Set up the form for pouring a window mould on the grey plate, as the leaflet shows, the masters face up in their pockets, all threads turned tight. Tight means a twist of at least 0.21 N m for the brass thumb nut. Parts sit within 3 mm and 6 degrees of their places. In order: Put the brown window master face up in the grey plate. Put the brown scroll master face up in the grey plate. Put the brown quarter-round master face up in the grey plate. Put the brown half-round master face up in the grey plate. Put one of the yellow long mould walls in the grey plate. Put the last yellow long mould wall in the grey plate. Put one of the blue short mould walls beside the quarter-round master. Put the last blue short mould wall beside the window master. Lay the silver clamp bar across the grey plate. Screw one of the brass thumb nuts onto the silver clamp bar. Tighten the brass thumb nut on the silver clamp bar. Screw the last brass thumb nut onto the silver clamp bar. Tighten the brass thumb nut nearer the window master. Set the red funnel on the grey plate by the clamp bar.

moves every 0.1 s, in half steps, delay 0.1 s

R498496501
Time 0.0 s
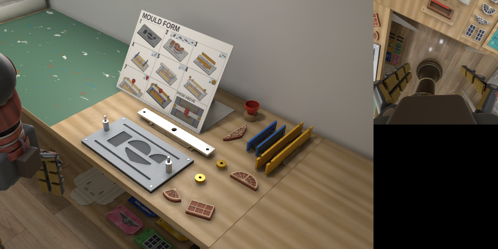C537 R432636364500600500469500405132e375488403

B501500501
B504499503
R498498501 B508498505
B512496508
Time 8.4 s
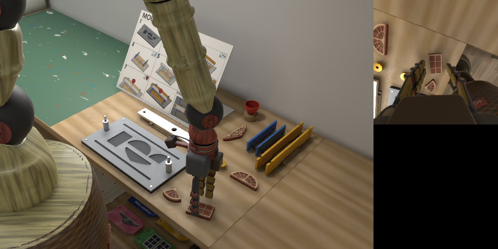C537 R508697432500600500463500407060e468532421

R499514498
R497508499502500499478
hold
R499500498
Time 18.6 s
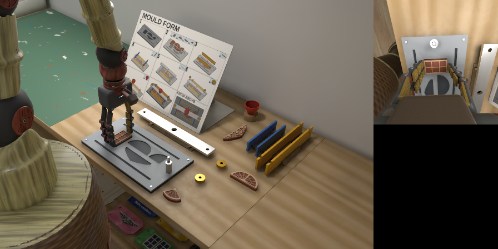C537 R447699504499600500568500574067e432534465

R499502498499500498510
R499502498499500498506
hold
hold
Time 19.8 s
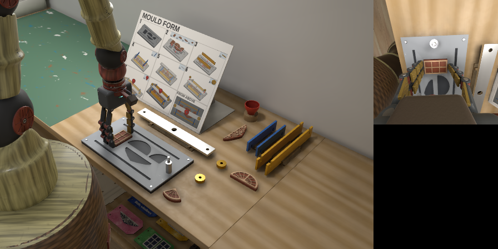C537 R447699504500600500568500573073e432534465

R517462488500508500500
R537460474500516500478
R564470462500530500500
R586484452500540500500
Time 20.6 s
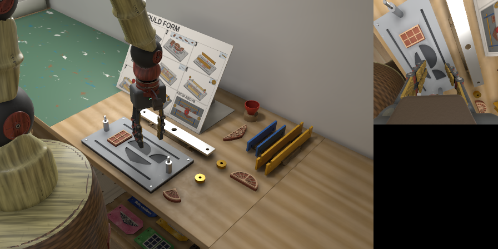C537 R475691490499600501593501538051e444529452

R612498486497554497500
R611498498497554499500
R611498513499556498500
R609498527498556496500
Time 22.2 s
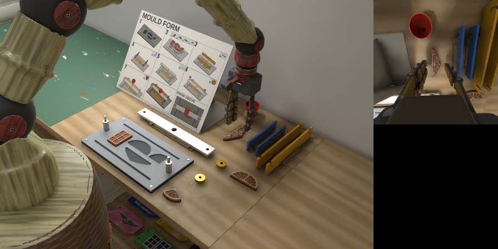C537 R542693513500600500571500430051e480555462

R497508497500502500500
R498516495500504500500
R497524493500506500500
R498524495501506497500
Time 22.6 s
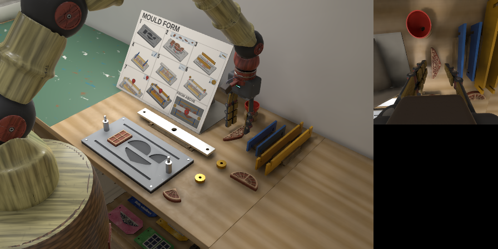C537 R542696512500600500570500428051e480557463

R498520495
R497510497500500500476
R499504498
hold
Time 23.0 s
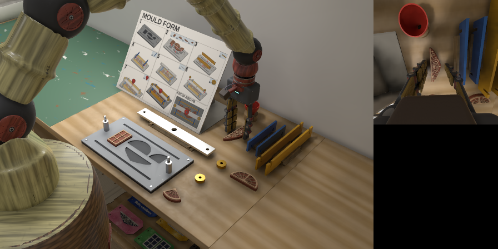C537 R541700512500600500568500427051e481559463

R499498498
hold
hold
hold
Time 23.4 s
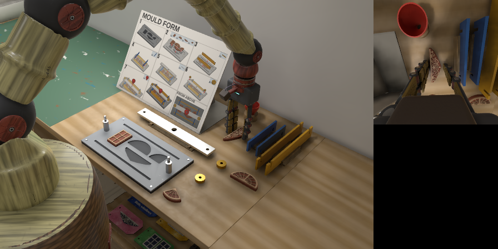C537 R542701512500600500568500427039e482560463

hold
hold
R494486496500502500500
R486476489500508500495
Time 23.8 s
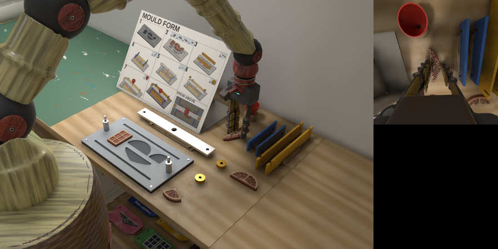C537 R541701512500600500568500427032e482560463

R470460474502518499500
R450446457500528500500
R433436445500538500500
R423440436498546501500
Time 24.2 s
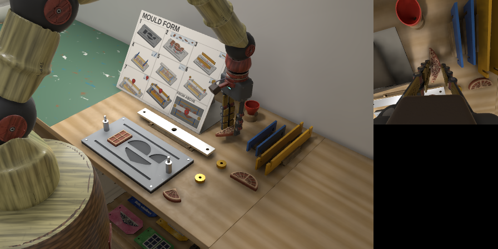C537 R534692506501600501555500417031e476550459

R413456434499552503500
R406470439499554503500
R397486444497556503500
R391494449497560503500
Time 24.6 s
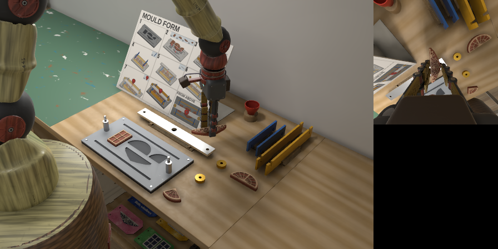C537 R514684492501600501519501402031e464535450

R387498455498560501500
R386498462498558501500
R386506471499558503500
R387516479501556502500
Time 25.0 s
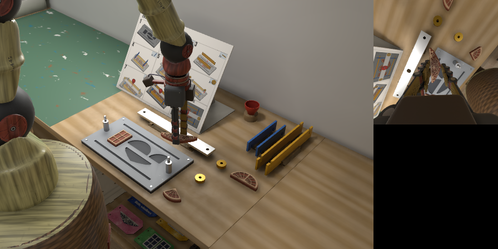C537 R490684484501600500475500403031e451527445

R390530485501554502500
R395538491501550502500
R414538495501540502500
R438534495501528502500
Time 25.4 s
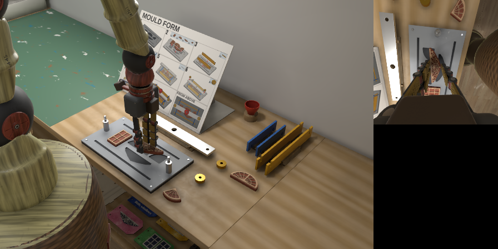C537 R467692481501600500440500420031e442526447

R468524497501516502500
R488514497
R497504499
hold
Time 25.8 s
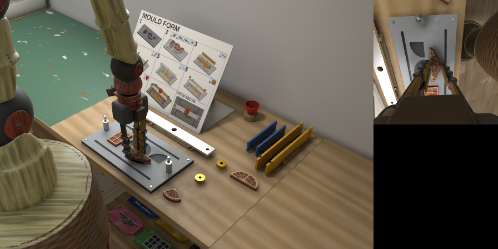C537 R461697481500600500432500427031e440530451

hold
R497500499
R497502499
R497504499
R499506498
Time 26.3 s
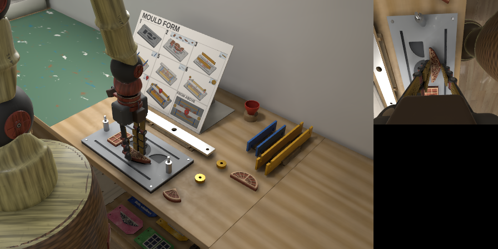C537 R460697481500600500432500426031e441530452

R499508498
R499506498
R497504499
hold
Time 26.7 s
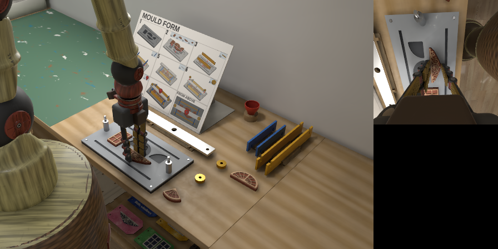C537 R461699481500600500432500427032e441532453

hold
R497500499500500500510
R497500499500500500504
hold
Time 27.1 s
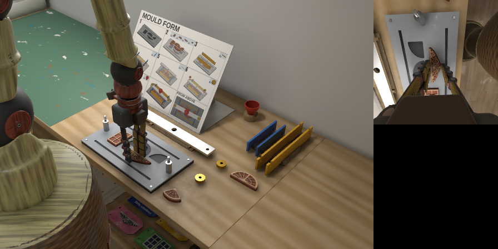C537 R460699482501600500432500427031e441532453

hold
hold
R499498498
hold
hold
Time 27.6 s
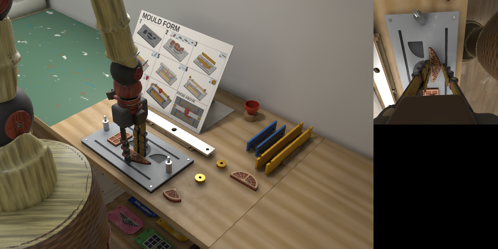C537 R460699482500600500432500427035e441532453

hold
hold
R499488498
R498474496
R501454482500504500500
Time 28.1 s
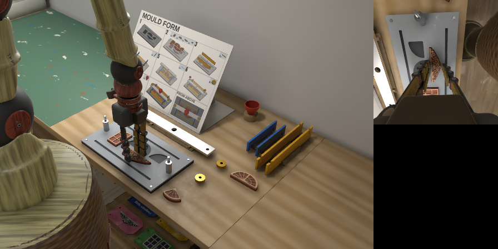C537 R461698482500600500432500427036e441531453

R502440462500510500521
R509442434500518500500
R518456410500526500500
R537474402498532501500
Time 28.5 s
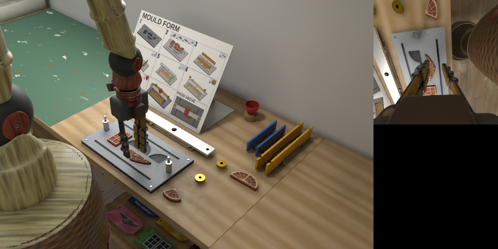C537 R462687471500600500425500434036e437523441

R556488406498534501500
R575500419498536501500
R586508432497536499500
R583522451497530497500
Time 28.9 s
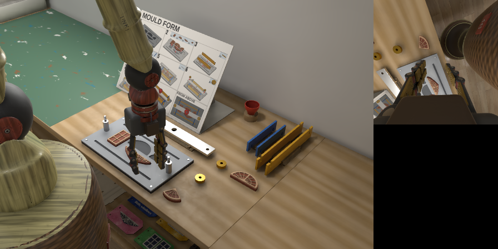C537 R476685452499600501411500455057e441520429

R572530465497522497500
R545532479497514499500
R522526490
R506514495498502496500
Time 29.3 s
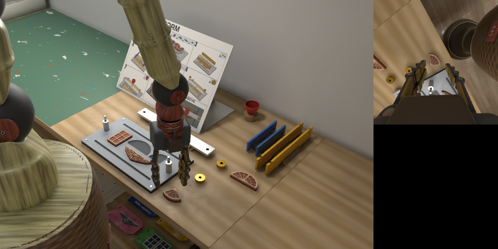C537 R489692446498600500405498469057e454525428

hold
hold
hold
R499508498500498500500
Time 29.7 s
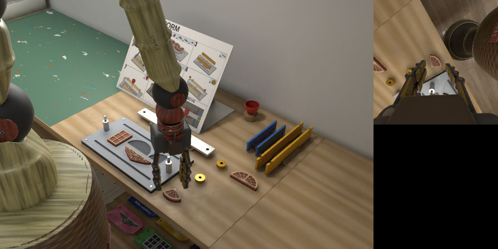C537 R489693446500600499405500469057e455527429

R497516499500496500500
R497524497502494499500
R497526497
R497522497500498500500
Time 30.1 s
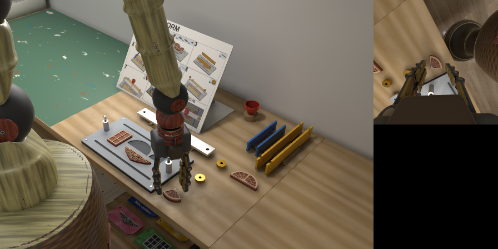C537 R489698446500600500406500466057e458529430

R497512499500498500476
R499504498
R498502496
hold
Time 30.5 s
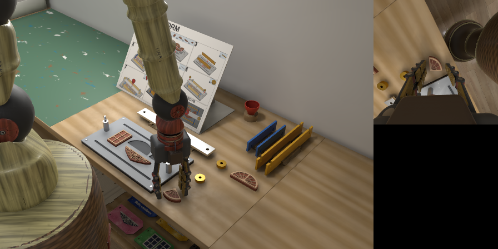C537 R489701446500600500406500465057e461532431

hold
hold
R497496499
hold
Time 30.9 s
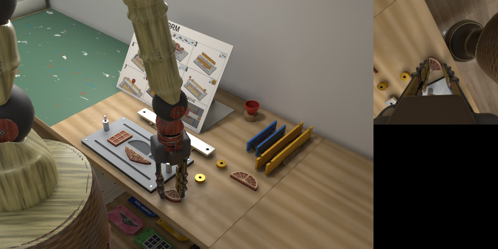C537 R489701446500600500406500465038e461532431

hold
hold
R498488501500496500500
R499476503500490500500
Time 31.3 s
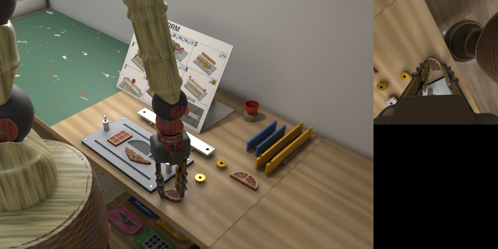C537 R489701446500600500406500465037e461532431

R497452508500470500500
R494432516500450500500
R492418521500432500500
R492414526501420502500
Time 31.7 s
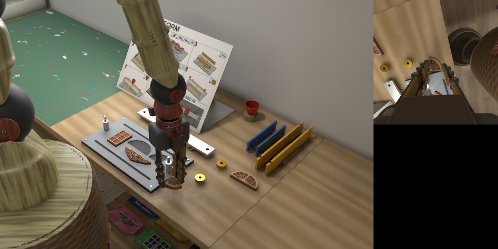C537 R488690449501600500420500441037e454526429

R493418527501416502500
R493428527501416502500
R493448527501414502500
R491470528501414502500
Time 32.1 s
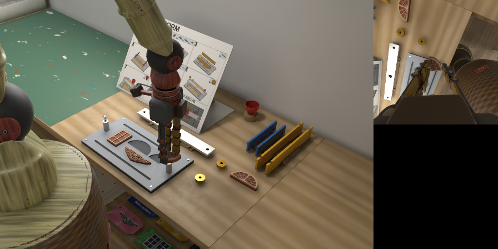C537 R487673455501600500470500405037e441516425

R491486528500416500500
R490496527500416500500
R492498526500416500500
R492498526501416502500
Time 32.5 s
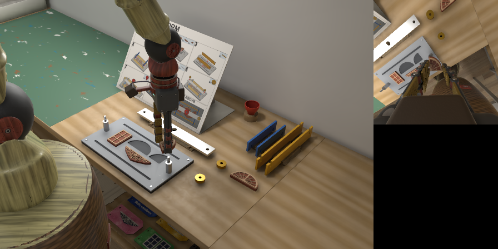C537 R485671461500600499534499406037e438515426

R492496526503416501500
R490496527502416499500
R490496527502414499500
R490500527501414502500
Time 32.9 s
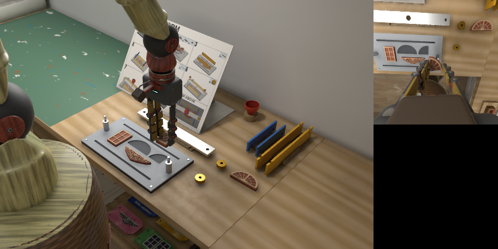C537 R483671468501600500583499445037e438516429

R492510526501416502500
R492524526502416499500
R490544527502416499500
R490558527502416499500
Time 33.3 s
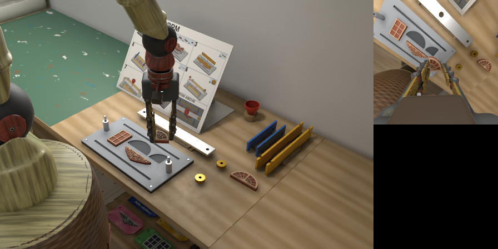C537 R482675474500600500600500506037e440518434

R492566526502418499500
R491566524502422499500
R492558517502436499500
R494546511502454499500
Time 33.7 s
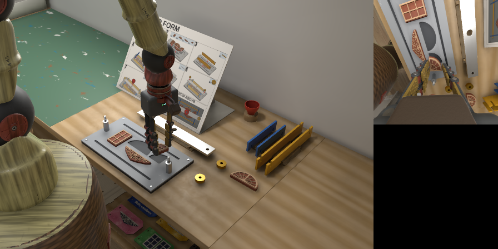C537 R481690480500600499579500562037e447527445

R496528506502474499500
R496514500
hold
R498498496
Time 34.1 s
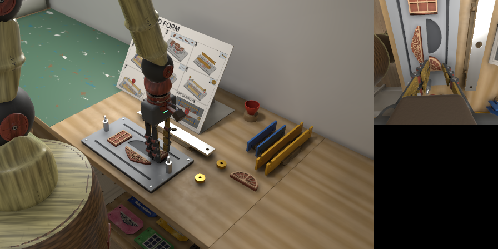C537 R480697481500600500567500574037e451532450

hold
hold
R499498498
R500502496
R500504496
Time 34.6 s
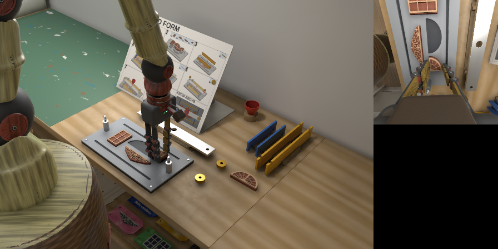C537 R480697481500600500568500574037e451532450

R498506496
R499506498
R499506498
R499508498
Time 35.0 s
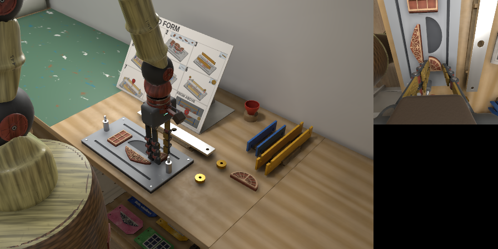C537 R480698481500600500568500574037e452533450

hold
hold
R499500498500500500510
R499500498500500500506
hold
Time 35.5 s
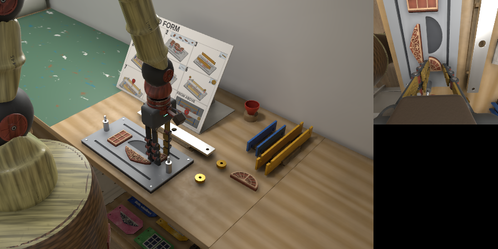C537 R480699481500600500568500574037e452534451

hold
hold
hold
hold
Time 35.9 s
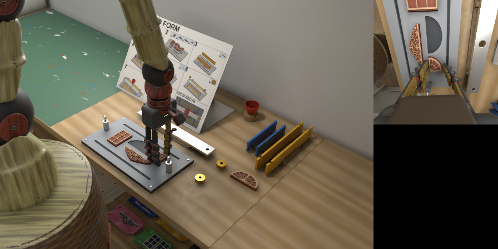C537 R480699481500600500568500574043e452534451

hold
R499486498
R500470500
R505448502
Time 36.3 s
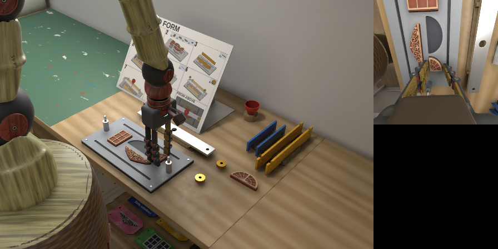C537 R480699481500600500568500574043e452534450

R511434506500498500514
R538442520
R564460534
R585482542
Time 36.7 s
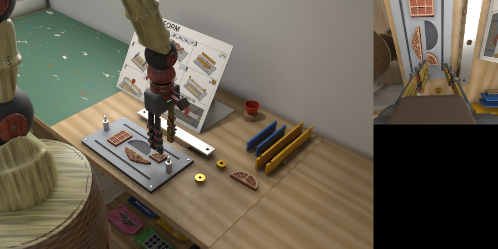C537 R484687483500600500567499574043e448527446

R598494541
R606498529500498500500
R608496510502498499500
R605496485
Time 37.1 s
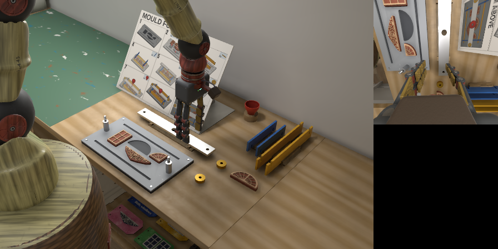C537 R506685491499600499567501575057e459533449

R599496461501498497500
R589496440
R577496423501498497500
R564496409
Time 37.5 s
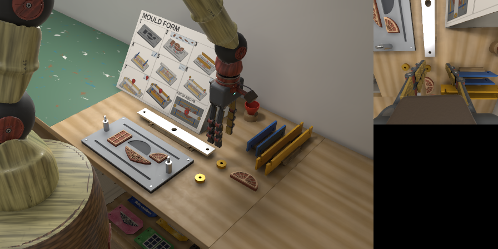C537 R528685485499600500566501575057e470537446

R553502405499498498500
R540516418
R527530439
R515534465
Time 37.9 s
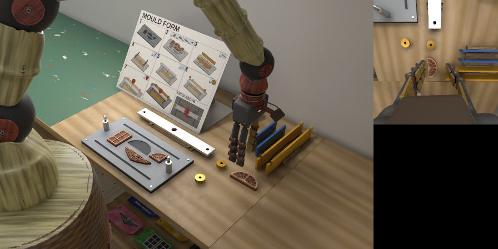C537 R540687466499600501565500576057e478539436

R504530485
hold
R497500497
R497496497
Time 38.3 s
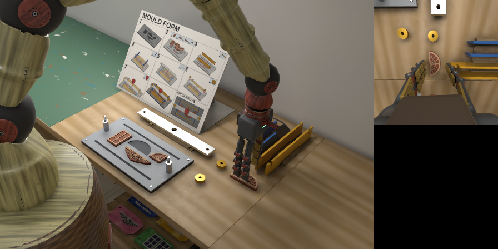C537 R543693461499600500565501576057e481543435

hold
R499498498
R498506496
R498514495
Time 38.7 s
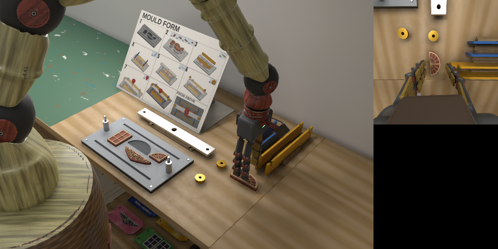C537 R542693461500600500565500576057e481543435

R498522495
R498526495
R498520496
R499512498502502499476
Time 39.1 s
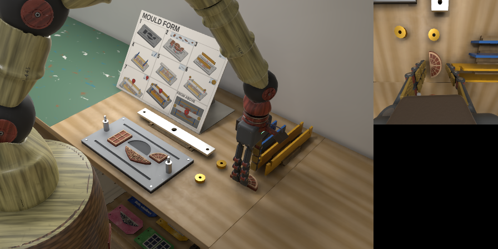C537 R542699460499600500565501576057e483546436

hold
R497502497
hold
hold
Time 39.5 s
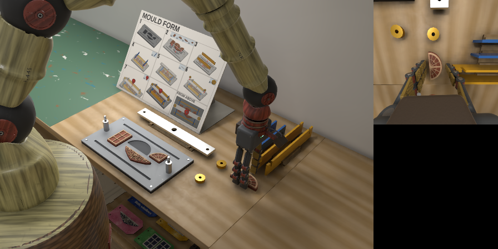C537 R542701461500600501565500576054e484547436

hold
hold
hold
R497496497500500500494
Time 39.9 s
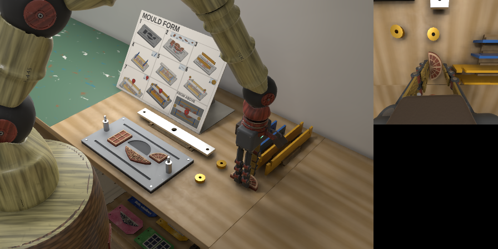C537 R542701461500600500565500576038e484548436

hold
hold
R499496498
R499494498
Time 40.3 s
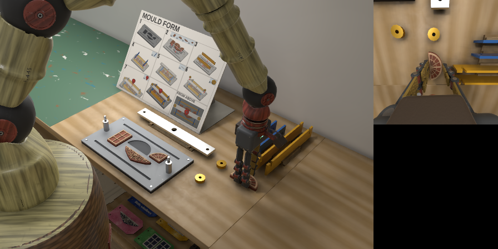C537 R542701460500600500565500576038e484547436

R499486498
R494474501
R479458507
R459448516
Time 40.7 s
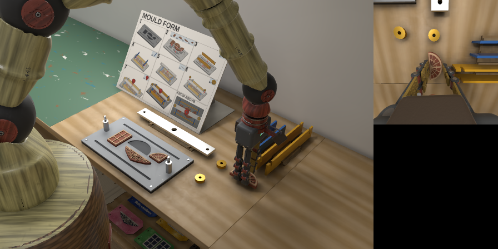C537 R541698461500600500565500576038e483546436

R429452528
R407462538
R396474543500502500500
R395482544
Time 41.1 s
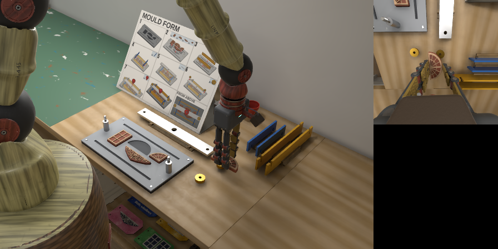C537 R525689468501600500566499576038e472536437

R393490545501502502500
R391496545
R391498545501502502500
R391498545
